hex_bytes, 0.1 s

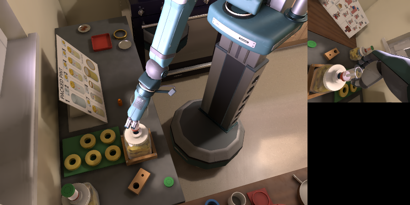R -91 792 464, -24 96 12, -47 0 -88, 29, tips 13 23 124, 24 68 126, 6 67 125. Base. Camera 1828, -2 82 57, 100 2 0

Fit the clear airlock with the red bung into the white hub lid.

81580682B800800800DA8800800800800800800800800800800800800
